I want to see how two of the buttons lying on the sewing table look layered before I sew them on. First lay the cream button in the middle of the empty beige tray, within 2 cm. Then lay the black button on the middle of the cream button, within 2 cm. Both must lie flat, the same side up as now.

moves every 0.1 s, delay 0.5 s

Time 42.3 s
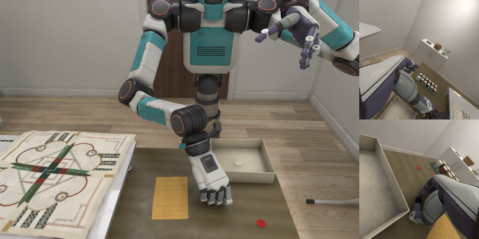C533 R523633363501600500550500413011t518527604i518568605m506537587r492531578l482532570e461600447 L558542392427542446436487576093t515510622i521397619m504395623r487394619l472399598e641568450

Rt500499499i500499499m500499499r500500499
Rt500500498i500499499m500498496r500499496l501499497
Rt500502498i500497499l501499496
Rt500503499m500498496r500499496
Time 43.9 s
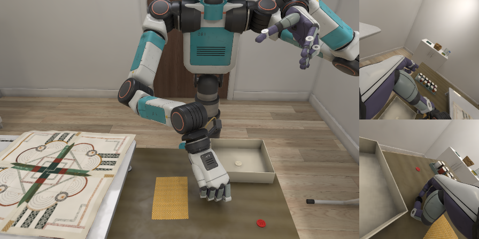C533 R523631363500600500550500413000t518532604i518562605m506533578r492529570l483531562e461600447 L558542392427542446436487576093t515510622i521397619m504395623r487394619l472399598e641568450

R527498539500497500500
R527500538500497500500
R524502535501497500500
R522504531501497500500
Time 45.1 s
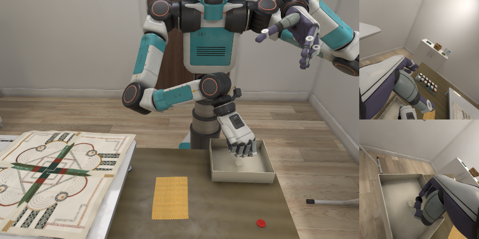C533 R544624394500600500559500419000t518532604i518562605m506533578r492529570l483531562e463606452 L559542392427542446436487576093t515510622i521397619m504395623r487394619l472399598e641568450

hold
R500501500
R500503500
R499503500t499501499i501496497m500500499r500501498
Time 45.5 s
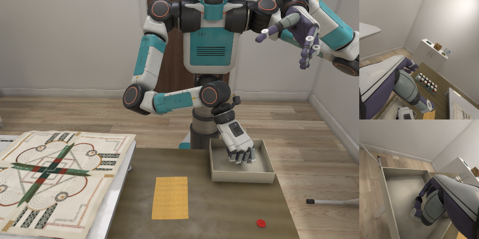C533 R544630394500600500559500419000t518532604i518562605m506533578r492529570l483531562e463608454 L558542392427542446436487576093t515510622i521397619m504395623r487394619l472399598e641568450

R499502500
hold
hold
R500500501
hold
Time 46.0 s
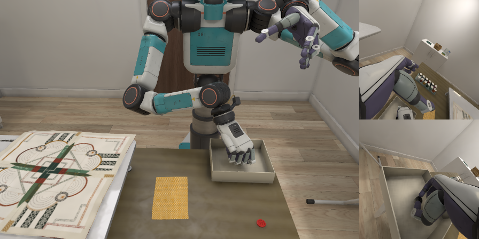C533 R544631394500600500559500419000t518532604i518562605m506533578r492529570l483531562e463609455 L558542392427542446436487576093t515510622i521397619m504395623r487394619l472399598e641568450

hold
hold
Ri500498499r500500499
Rt501500500i500500501r500499500
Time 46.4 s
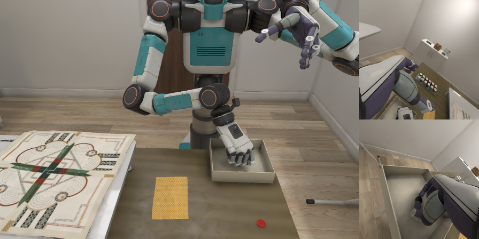C533 R544632394500600500559500419001t518532604i519562604m506533577r492530569l483531562e463609455 L558542392427542446436487576093t515510622i521397619m504395623r487394619l472399598e641568450

Rt500499500i500501500r499500500
Rr500500499
Rt500498500i500502500m500500501r500501500l500500501
Rt500499500i500502501m500501503r500501503l500500504
Rr499500504l499501506
Rm500501503r499500505l499501506
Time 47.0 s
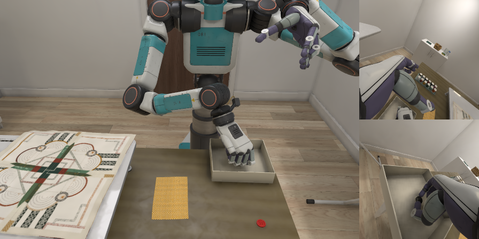C533 R544632394500600500559500419001t518532604i518562604m506533577r492529570l483531562e463609455 L558542392427542446436487576093t515510622i521397619m504395623r487394619l472399598e641568450

Ri499501500m500501503r499501503l500501505
Rm500501503r500501503
Rm500501503r500501502
R500496500t499497500i499503500m500501503l500501502
R500489500t499494500i499506500m500501503
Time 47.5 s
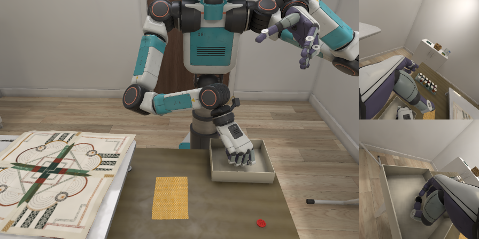C533 R544632394500600500559500419004t518530604i519564605m506534579r492530573l483531565e463609455 L558542392427542446436487576093t515510622i521397619m504395623r487394619l472399598e641568450

R500480501497500498500t499491501i499509500m500501503
R500473502491500495500t499490502i499511500
R498471503487500493500t498490504i498511504
R497471504485500492500t498489507i498511508
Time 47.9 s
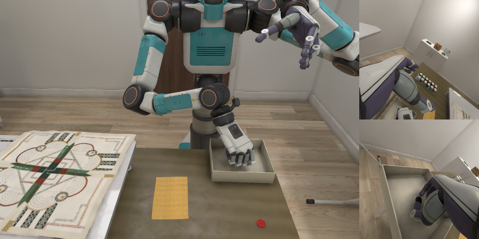C533 R544632394500600500559500419005t518530604i518565605m507535583r491531578l482532570e463609455 L558542392427542446436487576093t515510622i521397619m504395623r487394619l472399598e641568450

R494471505484500492500i499507508
R491472507483500492500
R486476510483500492500t500498502
R482481513484500491500
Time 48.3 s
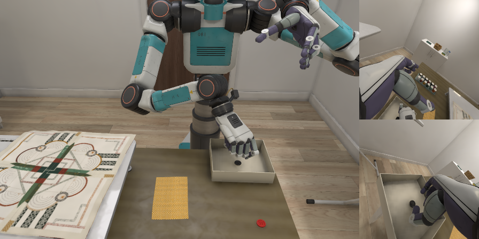C533 R544622394505599491559490420021t517520606i517576605m507536586r491531578l482533570e461608455 L558542392427542446436487576093t515510622i521397619m504395623r487394619l472399598e641568450

R478485514484500491500
R476488516484500492500
R476491516484500492500
R476492515485500492500
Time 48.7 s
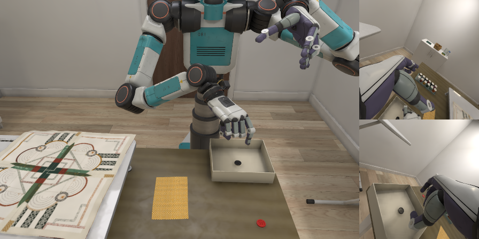C533 R541609396517593467556463426035t515510612i515585614m507536586r491531578l482533570e454610461 L558542392427542446436487576093t515510622i521397619m504395623r487394619l472399598e641568450

R479494514487500493500
R484496511490500495500e486500531
R491498506494500497500e492499518
hold
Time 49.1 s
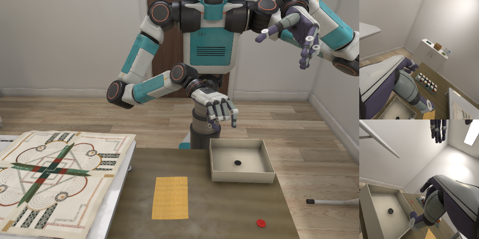C533 R532602401528579446549439438036t515510613i515585614m507536586r491531578l482533571e442614476 L558542392427542446436487576093t515510622i521397619m504395623r487394619l472399598e641568450

hold
R500500500
hold
hold
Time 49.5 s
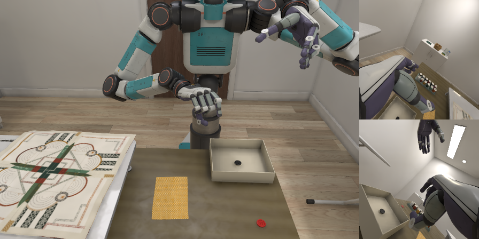C533 R524599406535565433543425450036t515510613i515585614m507536586r491531578l482533571e433615493 L558542392427542446436487576093t515510622i521397619m504395623r487394619l472399598e641568450

hold
hold
hold
hold
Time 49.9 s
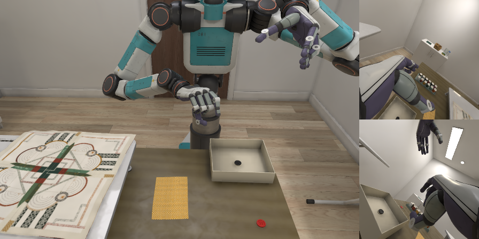C533 R523599406536564432543424450036t515510613i515585614m507536586r491531578l482533571e432615495 L558542392427542446436487576093t515510622i521397619m504395623r487394619l472399598e641568450

hold
hold
hold
hold
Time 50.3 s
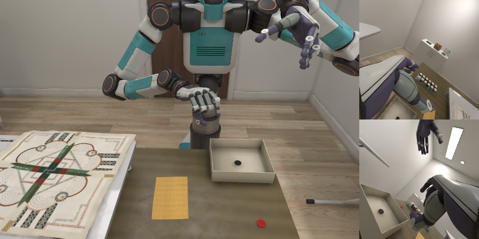C533 R523599406536565432543424450036t515510613i515585614m507536586r491531578l482533571e432615495 L558542392427542446436487576093t515510622i521397619m504395623r487394619l472399598e641568450

done
